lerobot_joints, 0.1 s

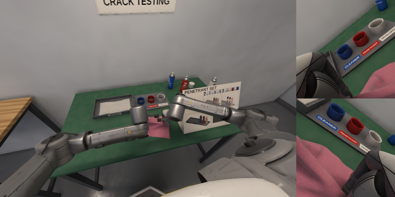R joints 18 60 -35 120 -148 78 -115, 479 -298 31, -12 3 -99, 96 -25 -12, 0, tips 16 38 136, 19 54 135, 7 48 68, -11 47 60. L joints 56 11 -79 104 16 -91 87, 532 -146 96, 3 0 -100, -98 21 -3, 0, tips 17 -40 136, 18 -55 135, 7 -49 68, -11 -47 60. Torso joints 832. Base. Head -22 44. Camera 132 -34 684, 66 -27 -70, -37 -93 0
{"right_j1.pos": 18.2, "right_j2.pos": 60.5, "right_j3.pos": -34.9, "right_j4.pos": 119.6, "right_j5.pos": -148.2, "right_j6.pos": 77.7, "right_j7.pos": -115.2, "right_grip.pos": 0, "right_thumb_x.pos": 16.4, "right_thumb_y.pos": 38.4, "right_thumb_z.pos": 135.6, "right_index_x.pos": 18.8, "right_index_y.pos": 53.8, "right_index_z.pos": 135.2, "right_middle_x.pos": 7.1, "right_middle_y.pos": 48.1, "right_middle_z.pos": 68.0, "right_ring_x.pos": -10.6, "right_ring_y.pos": 46.7, "right_ring_z.pos": 60.4, "left_j1.pos": 55.5, "left_j2.pos": 11.5, "left_j3.pos": -79.3, "left_j4.pos": 104.3, "left_j5.pos": 16.2, "left_j6.pos": -91.2, "left_j7.pos": 86.6, "left_grip.pos": 0, "left_thumb_x.pos": 16.7, "left_thumb_y.pos": -40.3, "left_thumb_z.pos": 135.5, "left_index_x.pos": 18.2, "left_index_y.pos": -54.5, "left_index_z.pos": 135.4, "left_middle_x.pos": 6.9, "left_middle_y.pos": -48.5, "left_middle_z.pos": 67.5, "left_ring_x.pos": -10.7, "left_ring_y.pos": -47.0, "left_ring_z.pos": 60.2, "t1.pos": 831.8, "forward.pos": 0.0, "left.pos": 0.0, "turn_left.pos": 0.0, "pan.pos": -21.9, "tilt.pos": 44.0}

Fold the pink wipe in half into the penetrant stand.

{"right_j1.pos": 17.5, "right_j2.pos": 62.6, "right_j3.pos": -34.1, "right_j4.pos": 122.8, "right_j5.pos": -150.7, "right_j6.pos": 76.2, "right_j7.pos": -114.6, "right_grip.pos": 0, "right_thumb_x.pos": 21.3, "right_thumb_y.pos": 75.6, "right_thumb_z.pos": 118.4, "right_index_x.pos": 25.1, "right_index_y.pos": 20.2, "right_index_z.pos": 115.8, "right_middle_x.pos": 7.1, "right_middle_y.pos": 47.4, "right_middle_z.pos": 68.4, "right_ring_x.pos": -10.6, "right_ring_y.pos": 46.8, "right_ring_z.pos": 60.4, "left_j1.pos": 54.1, "left_j2.pos": 12.1, "left_j3.pos": -80.6, "left_j4.pos": 103.8, "left_j5.pos": 14.8, "left_j6.pos": -89.1, "left_j7.pos": 86.2, "left_grip.pos": 0, "left_thumb_x.pos": 21.6, "left_thumb_y.pos": -77.6, "left_thumb_z.pos": 117.7, "left_index_x.pos": 25.0, "left_index_y.pos": -20.9, "left_index_z.pos": 115.5, "left_middle_x.pos": 6.9, "left_middle_y.pos": -48.5, "left_middle_z.pos": 67.4, "left_ring_x.pos": -10.7, "left_ring_y.pos": -47.0, "left_ring_z.pos": 60.2, "t1.pos": 831.8, "forward.pos": 0.0, "left.pos": 0.0, "turn_left.pos": 0.0, "pan.pos": -21.9, "tilt.pos": 44.0}
